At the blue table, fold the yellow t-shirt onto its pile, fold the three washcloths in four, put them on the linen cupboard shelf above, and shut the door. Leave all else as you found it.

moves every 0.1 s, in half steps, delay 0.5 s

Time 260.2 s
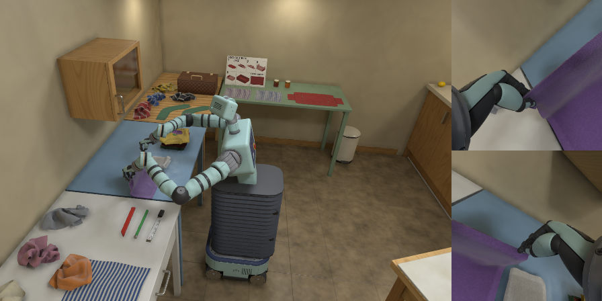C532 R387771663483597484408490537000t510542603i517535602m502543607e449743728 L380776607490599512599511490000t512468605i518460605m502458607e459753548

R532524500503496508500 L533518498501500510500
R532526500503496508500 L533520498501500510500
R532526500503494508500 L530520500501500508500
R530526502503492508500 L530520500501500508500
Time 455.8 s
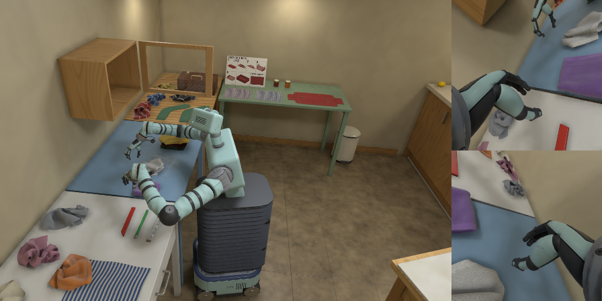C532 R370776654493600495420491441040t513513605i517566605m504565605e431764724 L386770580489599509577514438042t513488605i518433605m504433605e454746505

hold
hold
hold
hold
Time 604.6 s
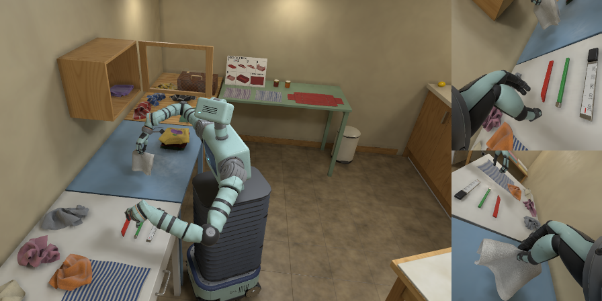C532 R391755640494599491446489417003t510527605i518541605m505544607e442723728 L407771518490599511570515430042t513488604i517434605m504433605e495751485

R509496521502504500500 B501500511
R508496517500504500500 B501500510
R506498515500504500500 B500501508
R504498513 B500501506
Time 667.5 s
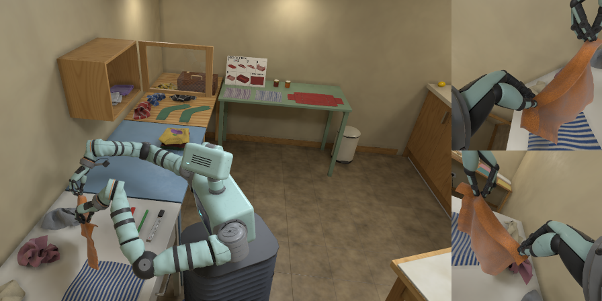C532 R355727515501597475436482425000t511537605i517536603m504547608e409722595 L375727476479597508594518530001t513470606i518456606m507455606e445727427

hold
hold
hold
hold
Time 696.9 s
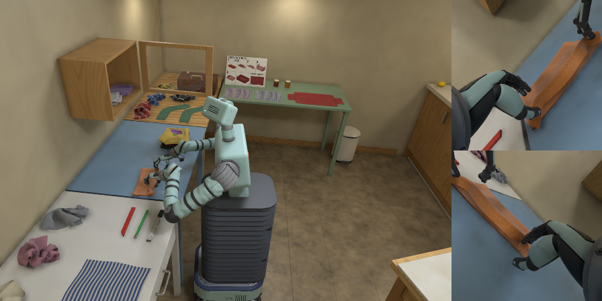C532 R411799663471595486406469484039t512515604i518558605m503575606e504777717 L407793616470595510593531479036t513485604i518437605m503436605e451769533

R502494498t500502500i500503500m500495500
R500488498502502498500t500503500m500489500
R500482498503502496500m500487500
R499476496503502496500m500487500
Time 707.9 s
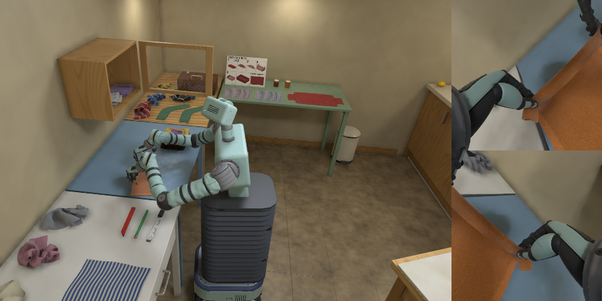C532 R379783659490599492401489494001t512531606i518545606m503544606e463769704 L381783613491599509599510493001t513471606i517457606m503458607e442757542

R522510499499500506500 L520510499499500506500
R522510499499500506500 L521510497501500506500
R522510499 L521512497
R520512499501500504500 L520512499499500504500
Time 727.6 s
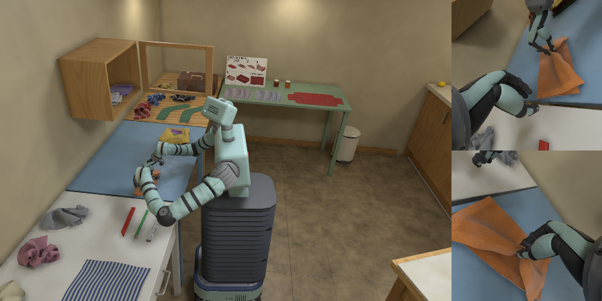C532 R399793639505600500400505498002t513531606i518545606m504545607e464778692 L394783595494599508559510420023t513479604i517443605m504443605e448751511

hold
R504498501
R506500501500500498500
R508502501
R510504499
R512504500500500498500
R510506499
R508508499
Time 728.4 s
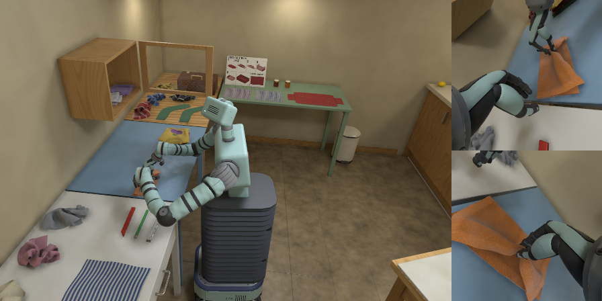C532 R399793639505600500400505498002t513531606i518545606m504545607e464778692 L394783595494599508559510420023t513479604i517443605m504443605e448751511

R508510499
R506510501
R504510501
R502508500
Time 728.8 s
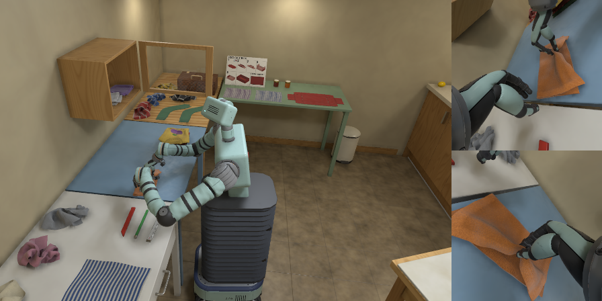C532 R401794639506600500400506498002t513531606i518545606m504545607e465779692 L394783595494599508559510420023t513479604i517443605m504443605e448751511

R500508500502500502500
R496506499501500504500
R494504499499500504500
R494502499
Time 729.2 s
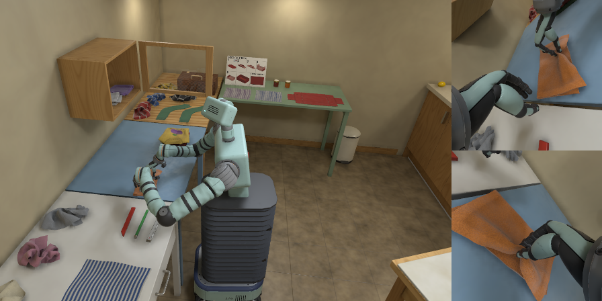C532 R402797639507600500400507498002t513531606i518545606m504545607e467780692 L394783595494599508559510420023t513479604i517443605m504443605e448751511

R496500499500500502500
hold
hold
R502498500
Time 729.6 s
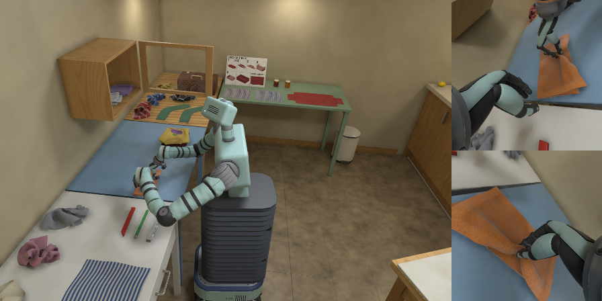C532 R401800639505600501400505498002t513531606i518545606m504545607e468780693 L394783595494599508559510420023t513479604i517443605m504443605e448751511

hold
hold
R502494500
R500490500500500498500
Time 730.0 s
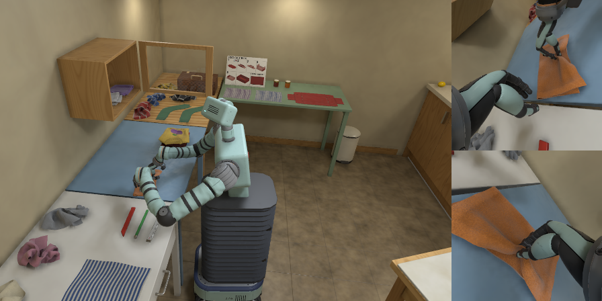C532 R400800639504600500400504498002t513531606i518545606m504545607e468780693 L394783595494599508559510420023t513479604i517443605m504443605e448751511

R500488500501500494500
R502484500501500492500
R502482498499500492500
R502482498499500492500
R502482500501500494500
R500484500501500494500
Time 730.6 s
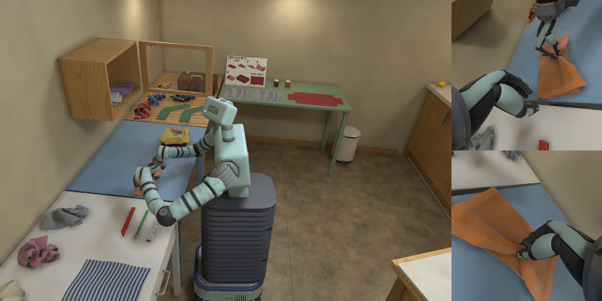C532 R400799639505600500400505498002t513531606i518545606m504545607e467780693 L394783595494599508559510420023t513479604i517443605m504443605e448751511

R500486500501500494500
R502490500501500496500
R502492500
hold
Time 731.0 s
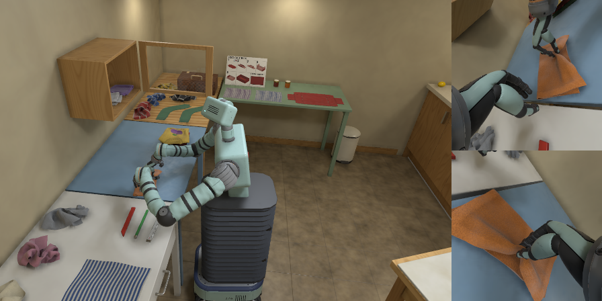C532 R400796639512599500401512497002t513531606i518545606m504545606e464779691 L394783595494599508559510420023t513479604i517443605m504443605e448751511

hold
hold
Rt501513496i499494498m500498498
Rt500498499i500508500m500510500
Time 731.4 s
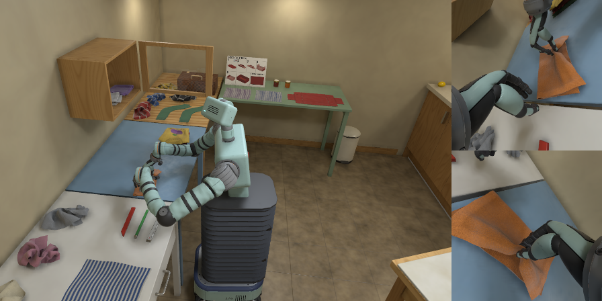C532 R400794639515599501401515498002t513531606i518545606m504545606e462778690 L394783595494599508559510420023t513479604i517443605m504443605e448751511

Rt500481499i500519500m500523499
Rt500476499i500525499m500525499
Rt500479499i500521499
Ri500511499
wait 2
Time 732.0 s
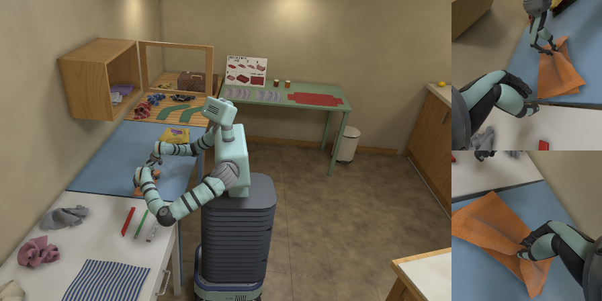C532 R400794639515599501401515498007t512530606i518549606m504550606e462778690 L394783595494599508559510420023t513479604i517443605m504443605e448751511

hold
hold
hold
hold
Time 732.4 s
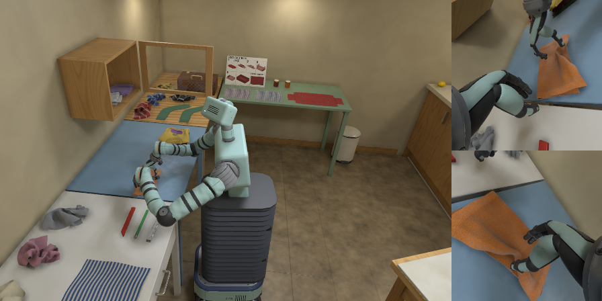C532 R400794639515599501401515498053t512507605i518572606m503572605e462778690 L394783595494599508559510420023t513479604i517443605m504443605e448751511

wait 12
R502496502t500506500i500495500m500494500 L504498501500498500500t500503500i500496500m500497500
R503494504500500502500t500511500i500489500m500489500 L508498503502496500500
R505492507499498504500t500504500i500498500m500499500 L511502508502492502500t500503500
R505490511499498508500t501516498i499490499m500495499 L515504510501488504500i500499500
R506490515499498510500t500502500i500496500m500496500 L519506513503484504500
R508490517499496510500t500503500i500496500 L520508515505482505500
R508490519498496512500t500504499i500496499m500499500 L520508517505482505500
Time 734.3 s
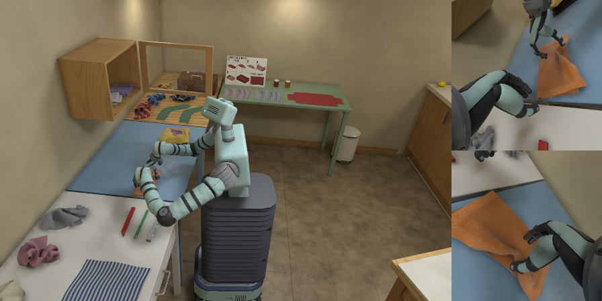C532 R400794639515599501401515497048t512509605i518570605m503569605e462778690 L394783595493599508560511420026t513480604i517441605m503441605e448752511

R508494519500496512500t501519495i499488497m500495498 L520510517503482504500
R510494519500496512500t500499500i500501500m500499500 L520510517503482504500
R509494521498496512500i500504501 L518510517505480505500
R509496521498498512500 L518508517505480505500
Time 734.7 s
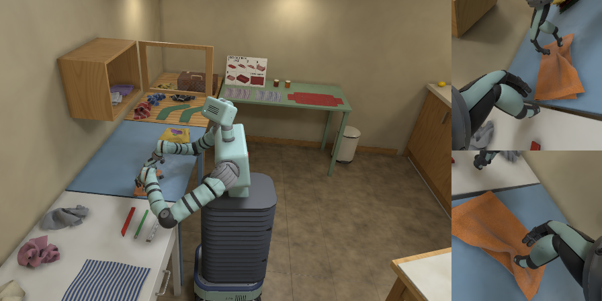C532 R401793642509600500400509496031t513519604i518561605m504563605e464778693 L397785598490599510567514427030t513482604i517439605m503440605e449755511

R509496521498498512500 L518508517503482504500
R509498521498494514500 L516510516503482506500
R511502522498494516500 L514510516503480506500
R513502524498494516500 L516510516501480506500
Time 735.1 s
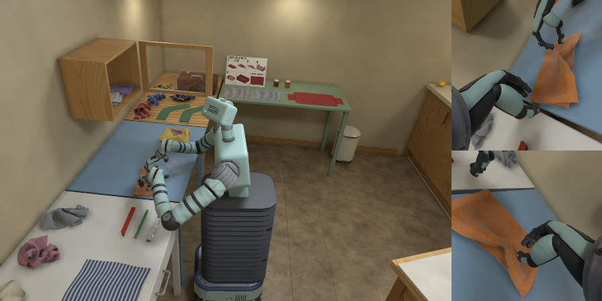C532 R402792646500600500400500492020t513525603i517557604m504560604e469778698 L401787602485598512576519438030t513482604i517439605m503440605e452761514

R513504524498494516500 L516512516501482506500
R515506524498492516500 L514510516503482506500
R515508524498492516500 L512510516503482504500
R513508522498494514500 L510510515501484504500
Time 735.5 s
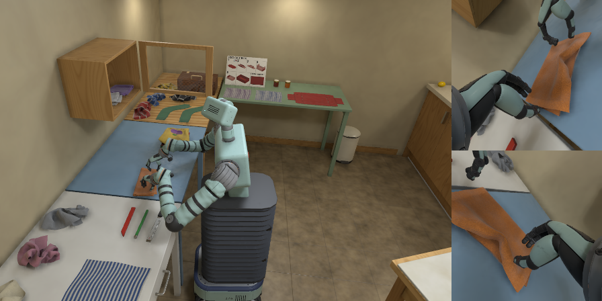C532 R403792651489599498401489489029t513518604i517560605m503561605e476778705 L404790605480597512584524451030t513482604i517439605m503440605e455768519

R512506518499496510500 L511510511501486504500
R509504511499498508500 L507504507502490502500
R505502507499498506500 L504500503500494502500
hold
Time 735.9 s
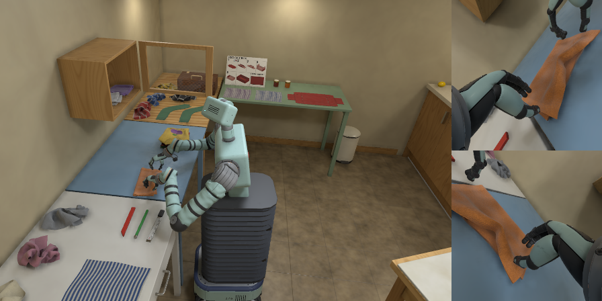C532 R406793656478597495404477484029t513518604i517560605m503561605e487778711 L406793609474596511589528464030t513482604i517439605m503440605e459775525

L502498498
hold
hold
hold
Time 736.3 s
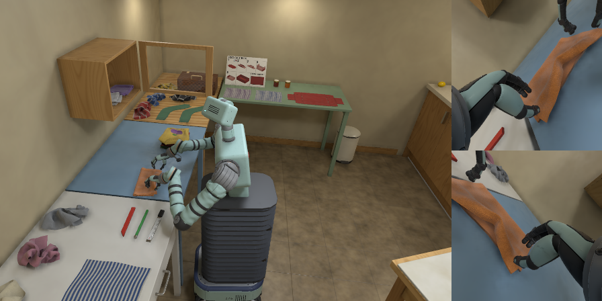C532 R407795660471595494406470482030t513518604i517560605m503561605e495777715 L408795612471595509591530472030t513482604i517439605m503440605e462780531

hold
hold
R503496496
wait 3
R500498500 L502500498
R498502502 L503502494
R494504503502500500500 L503504492
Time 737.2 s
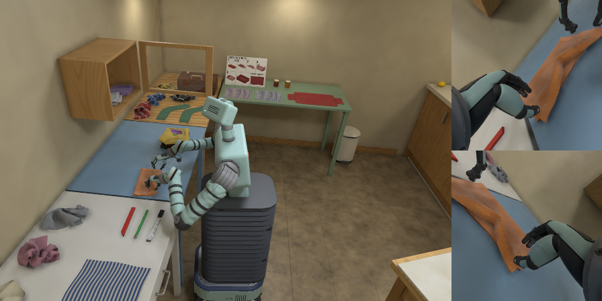C532 R407795660470595493407469481030t513518604i517560605m503561605e496776716 L408795612470595508591531473030t513482604i517439605m503440605e462780532

R494506503 L501508492
R496508501 L501510494
R498510500 L503510496e499496492
R500510500 L503510496502500500500e499496494
R502508498 L502510498e501500496
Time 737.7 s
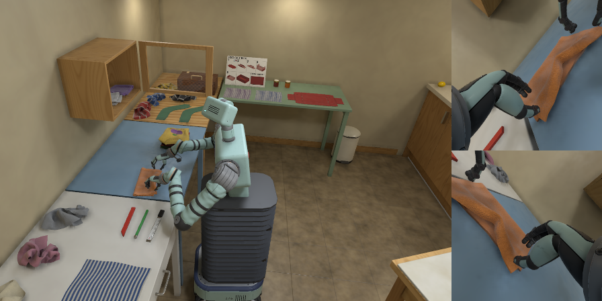C532 R407796660470595493407469481030t513518604i517560605m503561605e496776716 L408796611470595508591531473030t513482604i517439605m503440605e463780531

R502508498 L502508498
R502506500 L502506498
hold
R502498498
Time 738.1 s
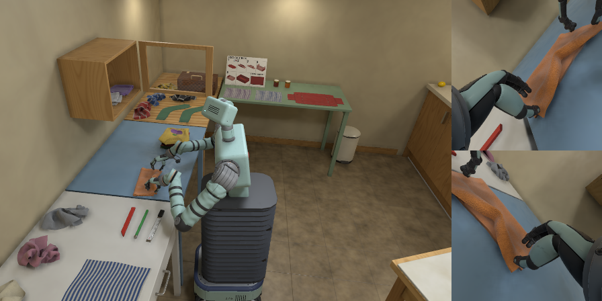C532 R406798661470595494407470481030t513518604i517560605m503561605e496777715 L408798610470595508591531473030t513482604i517439605m503440605e463780530

hold
hold
hold
hold
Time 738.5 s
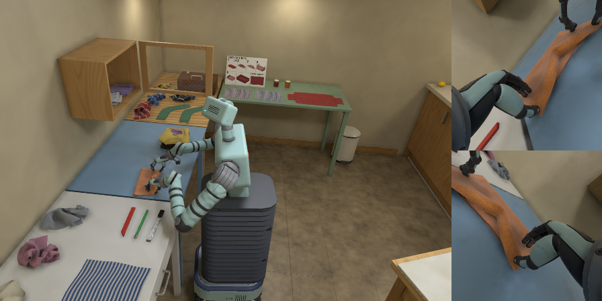C532 R406801661470595494407470481029t513518604i517560605m503561605e497777715 L408801610470595509591531473030t513482604i517439605m503440605e463781529

hold
Rt500499501 Lt500501501
Rt500498501
hold
L500500498t500502500
hold
Rt500498500
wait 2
L502498498
R502498502t500498500 Lt499502500
R501498504 L501498496
R501498506 L501500494t499503500
R499498508 L501500492
R499496508 L501498490
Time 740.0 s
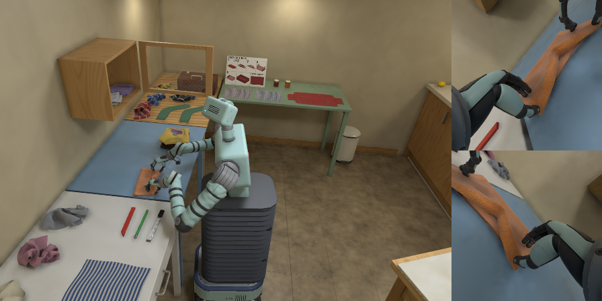C532 R406801661470595494407470481029t513518605i517560605m503561605e497778715 L408801610471595509591531473029t513482605i517439605m503440605e463781529

R499498508t499498500 L501498490
R499498508 L499500490
R501498508 L499500492
R501500506 L501498494
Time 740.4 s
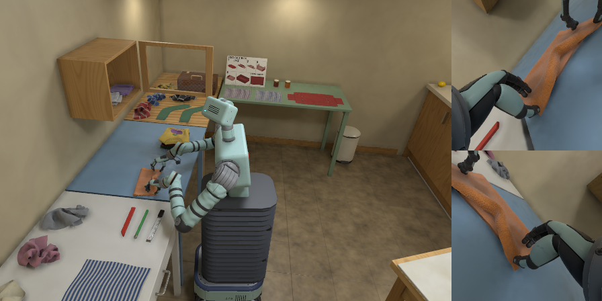C532 R406801662470595494407470481030t513518605i517560605m503561605e497777716 L408801610470595509591531473029t513482604i517439605m503440605e464781529

R501500504 L501498494
R499498504
Rt498499500 L501500496
R502498500t497499500 Lt498502501
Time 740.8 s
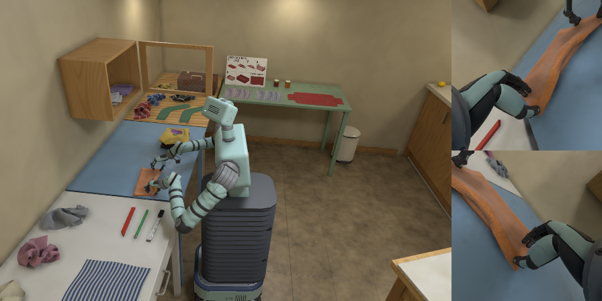C532 R405801664470595494407470481030t513517604i517560605m503561605e498776717 L408801608470595509591531473030t513482604i517439605m503440605e464780527

hold
hold
Rt497498500 Lt497503500
hold
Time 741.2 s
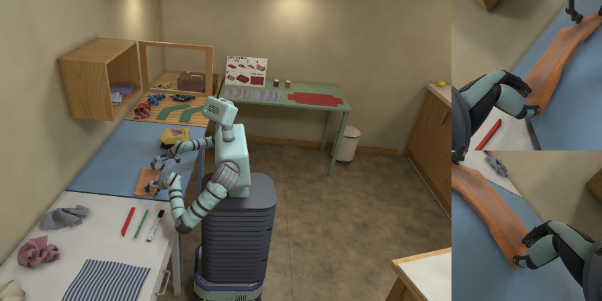C532 R405801666470595494407470481030t514518604i517560605m503561605e498775718 L408801607471595509591531473030t514482604i517439605m503440605e464780526

Lt496503500
hold
R502498500 L503500496
R502498502 L503498494t496503500
R502498502 L501498494
R502498502t498498501 L501500494t496504500
R504500503 L503500494
R502500502
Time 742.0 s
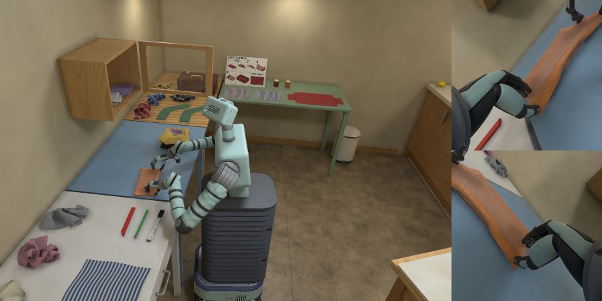C532 R405801666470595494407470481030t512518604i517560605m503561605e498775718 L408801607471595509591531473029t514482605i517439605m503440605e464780526

R502498502t498497500
hold
R500500500
Rt497496500 Lt498505501
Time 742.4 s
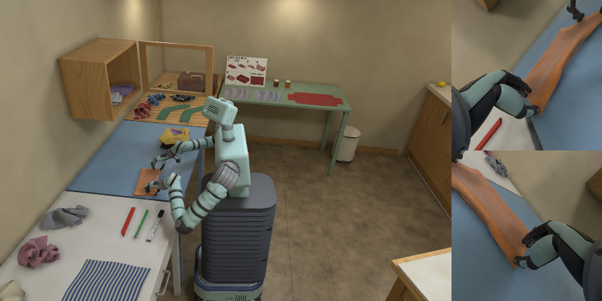C532 R405801666470595494407470481030t512518604i517560605m503561605e498775718 L408801606471595509591531473029t512482604i517439605m503440605e465780526

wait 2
R502494500t497490500i500506500m500506500 L500494498498500500500t498511500i500495500m500494500
R502486502502498498500t497482499i500512500m500511500 L500486498498502498500t498519499i500489500m500488500
R502474502503496496500t497480499i500511500m500511500 L500474498499504496500t498520498i500489500m500489500
R500462500501496494500t499485499 L501462496497506492500t501506499
